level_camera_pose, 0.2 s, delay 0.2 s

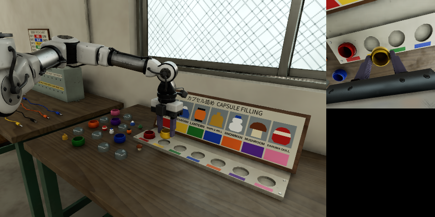R 18 342 721, 0 100 0, 80 -1 -60, 45. Base. Camera 416, 1 33 94, 100 -2 0
R504585430500600500580499440045 B500500500

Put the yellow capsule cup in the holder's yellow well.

R503589438500600500580500440042
